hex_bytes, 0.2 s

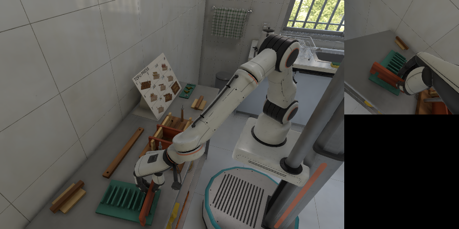R -85 714 426, 0 100 0, -98 0 21, 6, tips 21 54 176, 33 81 178, 8 80 178, -14 58 81, -31 59 73. Base. Camera 799, 0 63 78, 100 0 0

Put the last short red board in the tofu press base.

80680866A800800800FFF800800800800800800800800800800800800800800800800800800
